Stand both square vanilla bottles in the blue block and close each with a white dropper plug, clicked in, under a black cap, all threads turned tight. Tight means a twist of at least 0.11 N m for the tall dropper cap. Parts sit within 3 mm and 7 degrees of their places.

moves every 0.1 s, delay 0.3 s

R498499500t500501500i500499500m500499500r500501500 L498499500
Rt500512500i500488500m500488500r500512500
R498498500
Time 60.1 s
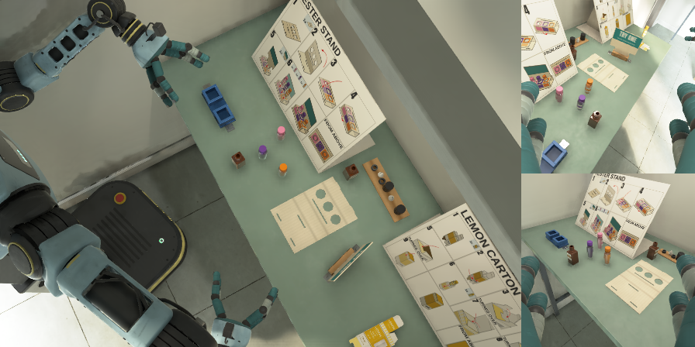C576 R490782254527526593596494473112t519434631i519566631m481566631r481434631e466696230 L457761369572545447453475415112t519566631i519434631m481434631r481566631e353765367

Rt500511499i500489499m500489499r500511499
R499498500t500511499i500490499m500490499r500510499
Rt500512500i500489500m500489500r500511500
Rt500513500i500488500m500488500r500512500
Rt500513500i500488500m500488500r500512500
Rt500511500i500488500m500488500r500512500
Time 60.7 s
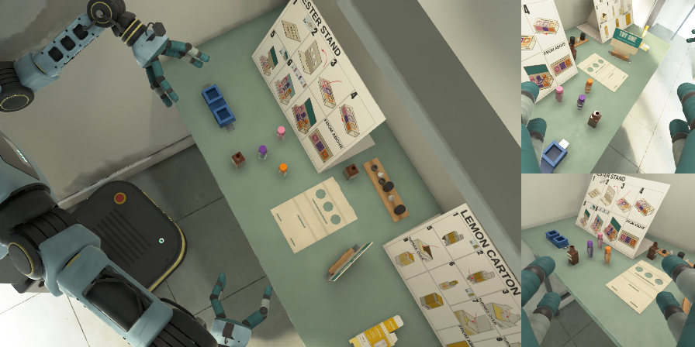C576 R490782254527526593596494473086t519450631i519552631m481552631r481448631e466696230 L457761369572545447453475415112t519566631i519434631m481434631r481566631e353765367

Rt500505500i500490500m500490500r500510500
Rt500503500i500495500m500495500r500505500
R497498500i500499500m500499500r500501500
Rt500508499i500490499m500490499r500510499
Rt500501500i500498500m500498500r500502500
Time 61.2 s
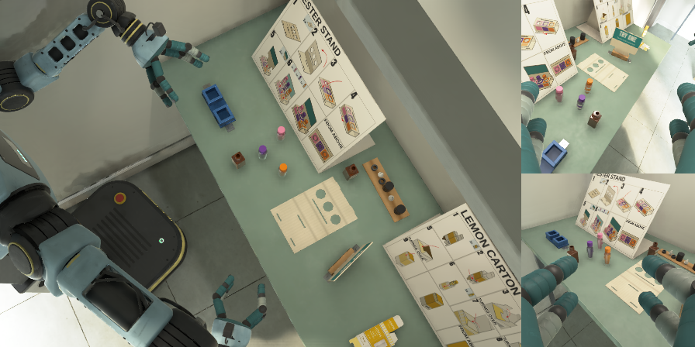C576 R490782254527526593596494473050t519467631i519534631m481534631r481466631e466696230 L457761369572545447453475415112t519566631i519434631m481434631r481566631e353765367

Rt500506499i500489498m500489498r500511498
R498499500t500497500i500502500m500502500r500498500
hold
Rt500496501i500505501m500505501r500495501
R498500500 L499500500
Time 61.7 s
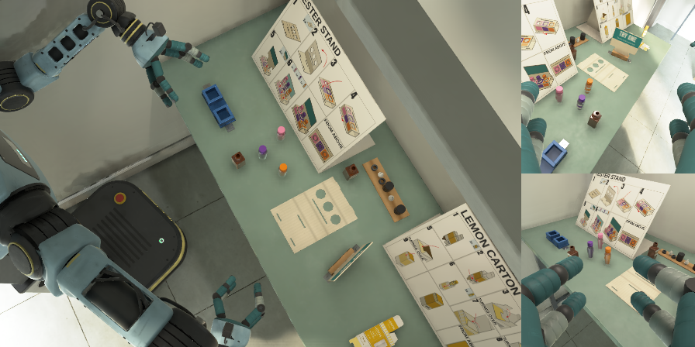C576 R489781254527526593596494473037t519473630i519526630m481526630r481474630e467696230 L457761369572545447453475415112t519566631i519434631m481434631r481566631e353765367

R498503500e500505499 L499504500e501504500
R498510500e500512500 L499511500e501511500
R499518500e500520500 L498519500e501520500
R499527500e499528499 L498527500e500526500
R499533500e498534496 L498533500e499529499
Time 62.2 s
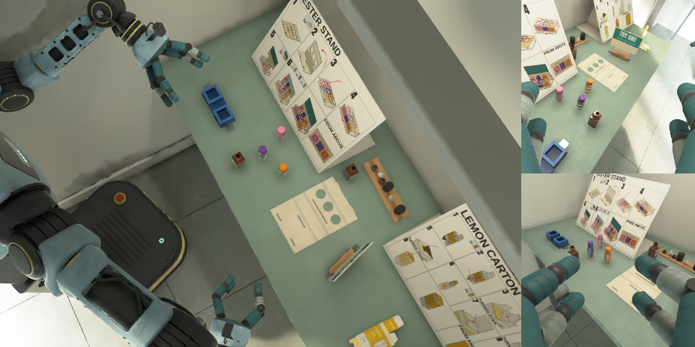C576 R489782254527526593596494473046t519469631i519530631m481530631r481470631e466697230 L457762369572545447453475415112t519566631i519434631m481434631r481566631e353766367

R498533500e498533497 L498533500e499529499
R498531500e499532497 L498532500e499528499
R498527500e500528499 L498527500e500527500
R499526500e500527500 L499526500e501527501
R499526500e500528500 L499526500e501528501
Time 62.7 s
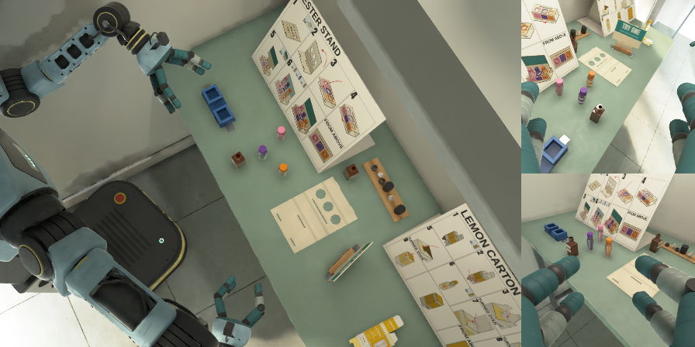C576 R489794254527526593596494473046t519469631i519531631m481531631r481469631e466709229 L457773369572545447453475415112t519566631i519434631m481434631r481566631e353777367

R499527500e500529500 L499527500e501528500
R498527500e500529500 L498528500e500528500
R498527500e500528500 L498527500e500528500
R498525500e501527501 L498525500e501528500
R499520500e502523503 L499520500e503526500
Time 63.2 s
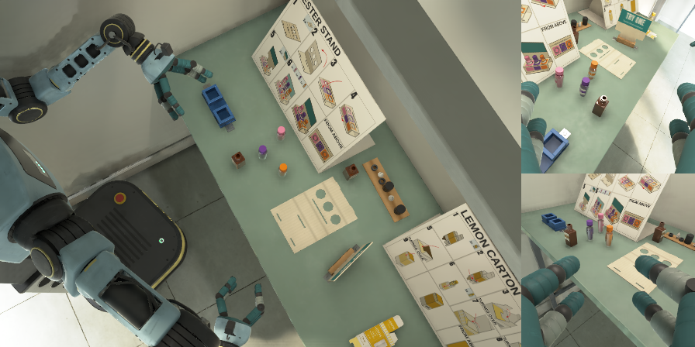C576 R489805254527526593596494473046t519469631i519531631m481531631r481469631e466720229 L457785370572545447453475415112t519566631i519434631m481434631r481566631e353788367

R499512500e502515503 L499512500e503518500
hold
hold
hold
hold
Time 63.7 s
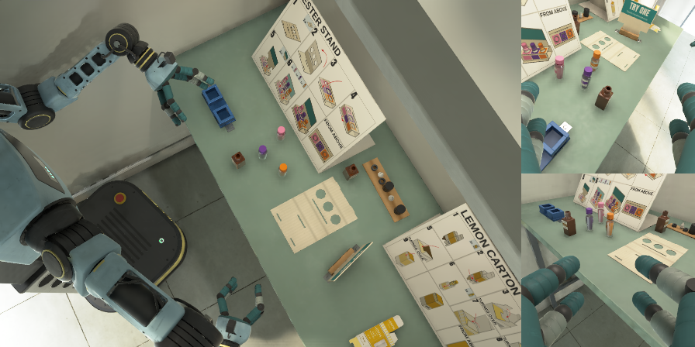C576 R489813254527526593596494473046t519469631i519531631m481531631r481469631e467728230 L457793370572545447453475415112t519566631i519434631m481434631r481566631e353797367

hold
R499502504500500501500
R500507513499501503500
R501514526499502507500
R503519541498502510500e497499496
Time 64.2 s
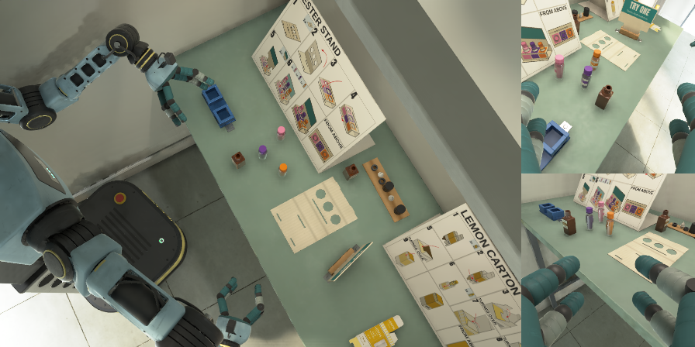C576 R489814254527526593596494473046t519469631i519531631m481531631r481469631e466728230 L457793369572545447453475415112t519566631i519434631m481434631r481566631e353797367

R504522557497502513500e496501494
R504520572496501515500e495500493
R503515585494500517500e497500496
R503505595492499516500e497500496
R502493600491498515500e497500496
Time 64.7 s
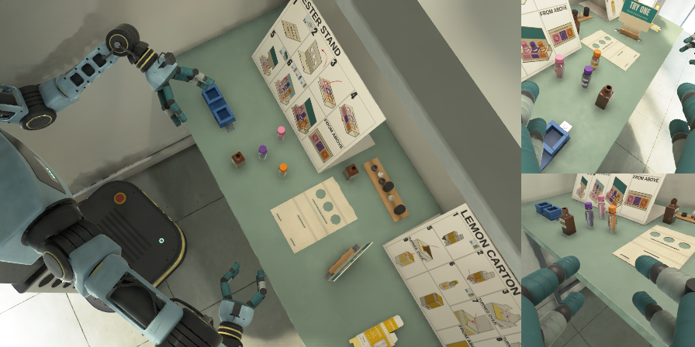C576 R491821268526530592596505471046t519469631i519531631m481531631r481469631e465729229 L457793370572545447453475415112t519566631i519434631m481434631r481566631e353797367

R502478601489498512500e497501496
R502464597488499508500e497502496
R502450588487501503500e497502496
R503439576487503498500
R505431562488506494500
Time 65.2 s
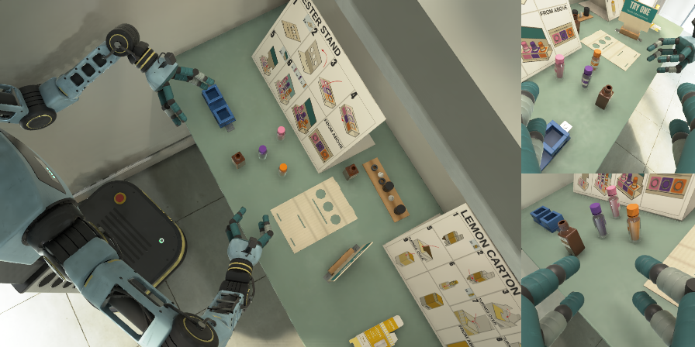C576 R494821307517544588593523471046t519469631i519531631m481531631r481469631e464730227 L457794370572545447453475415112t519566631i519434631m481434631r481566631e353797367

R505427548490508491500
R505428534492510489500
R505433523494511489500
R505443514496511490500
R504455508498509492500
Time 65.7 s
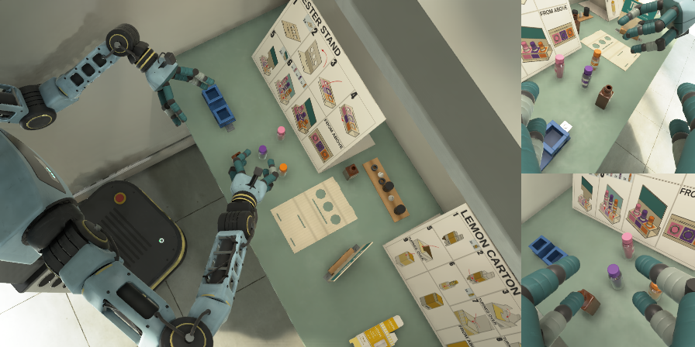C576 R497797334524557578592514462046t519469631i519531631m481531631r481469631e463731226 L457794370572545447453475415112t519566631i519434631m481434631r481566631e353797367

R502469504500506494500
hold
R499492500
hold
hold
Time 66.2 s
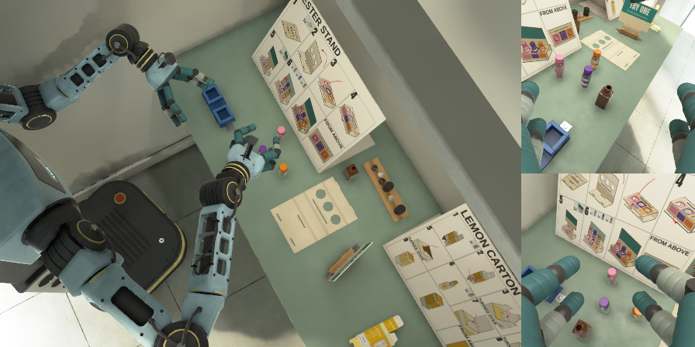C576 R500777339540557571587501450046t519469631i519531631m481531631r481469631e463731226 L457794370572545447453475415112t519566631i519434631m481434631r481566631e353797367

hold
R495507501499503500500
R491516502499506500500
R486529505498511500500
R481539506498515501500
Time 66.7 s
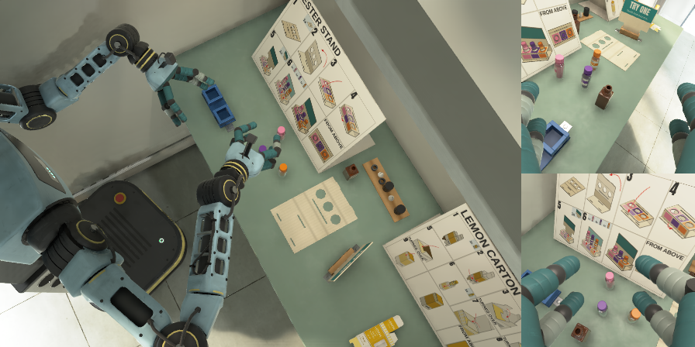C576 R500777339541557571586500450046t519469631i519531631m481531631r481469631e463731226 L457793370572545447453475415112t519566631i519434631m481434631r481566631e353797367

R477548508498519501500
R474553509498522501500
R473555509498522501500
R473554509498522501500e479585535
R476550508498519501500e469578530
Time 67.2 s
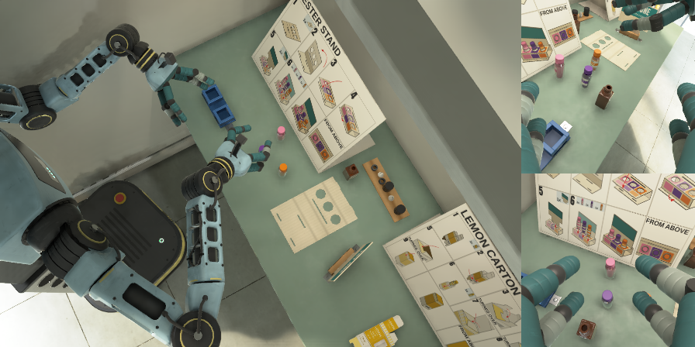C576 R495791341552559562576500436046t519469631i519531631m481531631r481469631e466745230 L457794370572545447453475415112t519566631i519434631m481434631r481566631e353797367

R479545506499515501500e462568524
R486536502499510500500e467548515
R492527500e475530507
R496516499
R498508500
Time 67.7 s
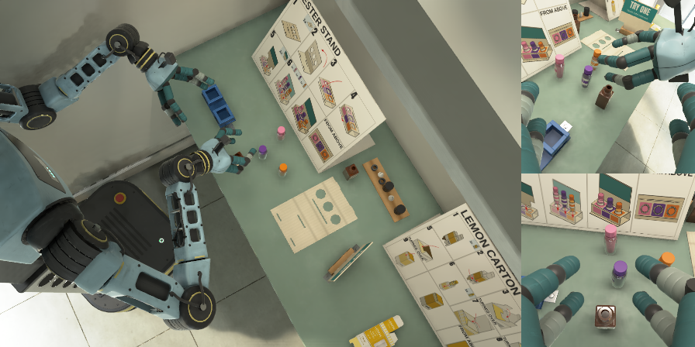C576 R486812344565562544556500417046t519469631i519531631m481531631r481469631e456780244 L457794370572545447453475415112t519566631i519434631m481434631r481566631e353797367

hold
hold
hold
hold
R499504500
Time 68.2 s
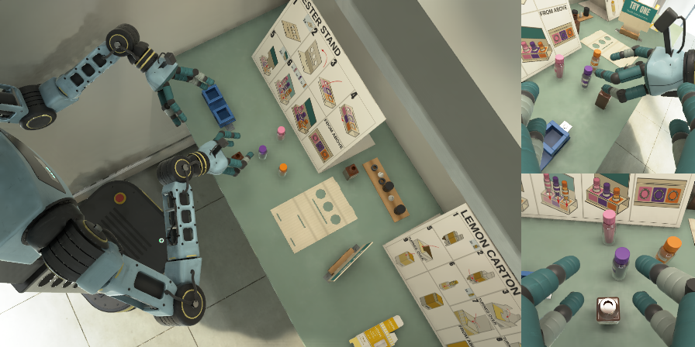C576 R485817344566561543554500416046t519469631i519531631m481531631r481469631e453784245 L457794370572545447453475415112t519566631i519434631m481434631r481566631e353797367

R499510500e492506499
R499518500500499500500e485511499
R499522500e480515498
R498525500e478516499
R499524500e477516500
R498522500e479514500
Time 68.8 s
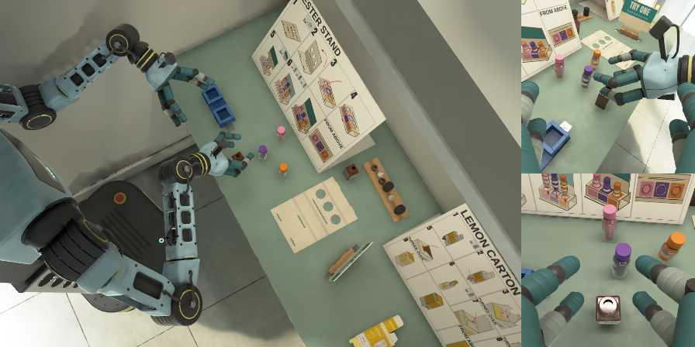C576 R485821345566562543555500416046t519469631i519531631m481531631r481469631e449786244 L457794370572545447453475415112t519566631i519434631m481434631r481566631e353797367

R498519500e481512500
R498516499e484509501
R499511500e487507501
R499507499e491505500
R499503500
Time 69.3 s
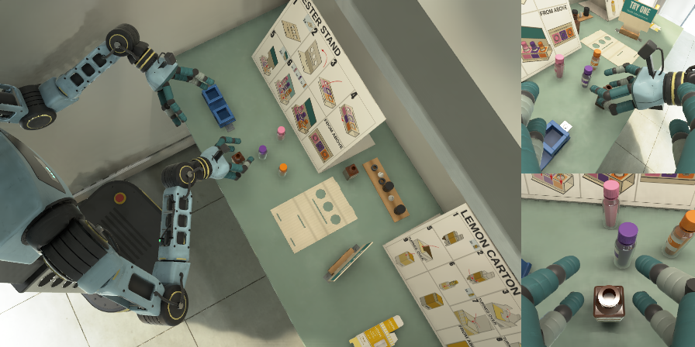C576 R485830345566562543555500417046t519469631i519531631m481531631r481469631e442791245 L457794370572545447453475415112t519566631i519434631m481434631r481566631e353797367

hold
hold
hold
Rm500492500r500508500
Rm500489501r500511501
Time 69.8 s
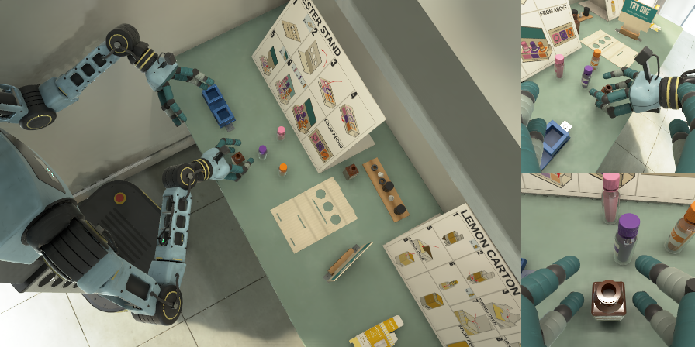C576 R485832344566562543555500417046t519469631i519531631m481531631r481469631e439793245 L457794370572545447453475415112t519566631i519434631m481434631r481566631e353797367

Rm500489500r500511500
Rm500488499r500512499
Rm500487498r500513498
Rm500487498r500513498
hold
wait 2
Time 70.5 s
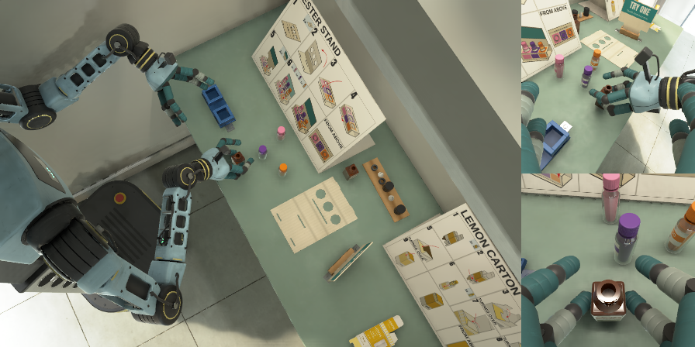C576 R485832344566562543555500417046t519469631i519531631m481521633r481479633e439793245 L457793370572545447453475415112t519566631i519434631m481434631r481566631e353797367

R499493500
R499485499500499500500
R497474497501497500500
R495465494501494500500
R492457491500491500500e519479480
R490452489500488500500
R490453489500488500500
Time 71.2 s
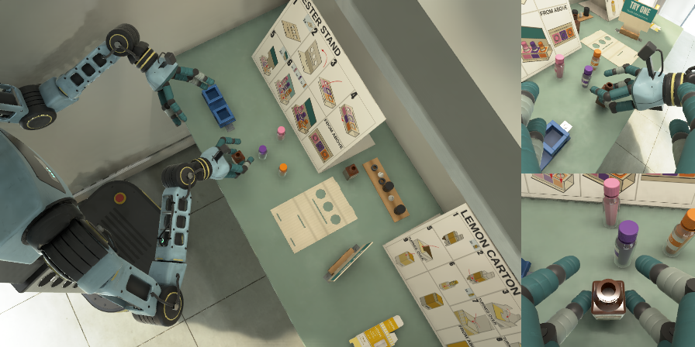C576 R485827344565562545557500418046t519469631i519531631m481521633r481479633e440791243 L457794370572545447453475415112t519566631i519434631m481434631r481566631e353797367

R490459490500488500500
R492470493500491500500
R493480495500493500500
hold
R497494499
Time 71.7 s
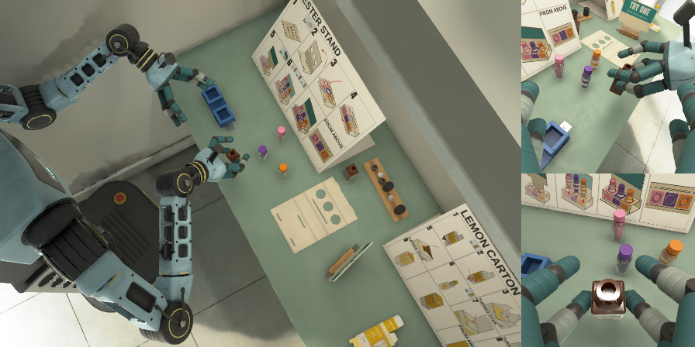C576 R482810340557562554568500427046t519469631i519531631m481521633r481479633e448781234 L457794369572545447453475415112t519566631i519434631m481434631r481566631e353797367

hold
hold
hold
hold
hold
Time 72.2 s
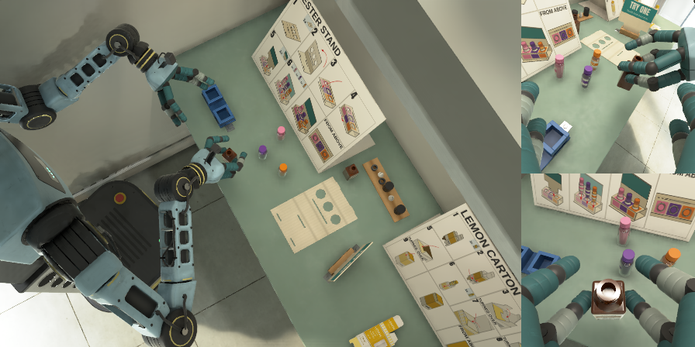C576 R480806339555562557572501430046t519469631i519531631m481521633r481479633e449778232 L457794370572545447453475415112t519566631i519434631m481434631r481566631e353797367

B501498502
B504490506
B508480513
B512469521
B516460527
B520452532
B523447536
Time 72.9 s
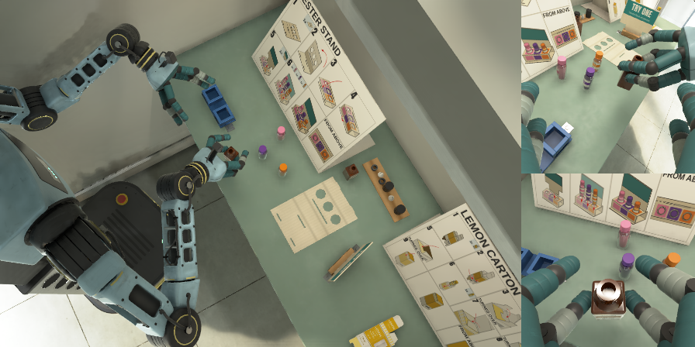C576 R482806341554561557573500432046t519469631i519531631m481521633r481479633e454778232 L458793370573544448455475415112t519566631i519434631m481434631r481566631e356797365

B525443539
B525441541
B525441541
B524443539
B522447536
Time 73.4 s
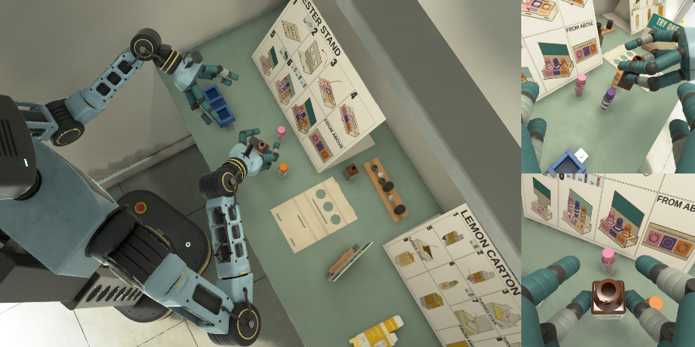C576 R504806346546562564581500441046t519469631i519531631m481521633r481479633e488778235 L476793372579545457465475410112t519566631i519434631m481434631r481566631e374797355

B520452532
B517460527
B512470520
B508480513
B504490506
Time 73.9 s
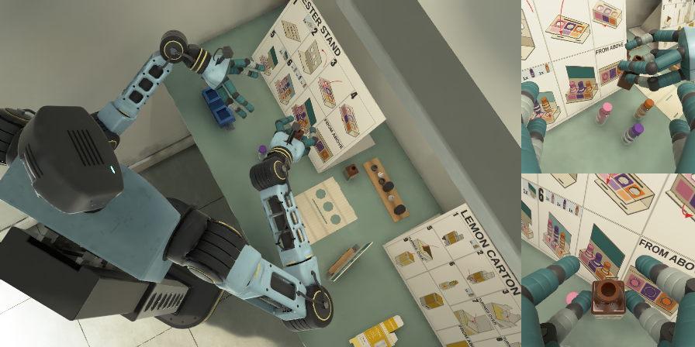C576 R526807355537562570588501453046t519469631i519531631m481521633r481479633e525778243 L495794377584545469478475406112t519566631i519434631m481434631r481566631e396797346

hold
hold
hold
hold
hold
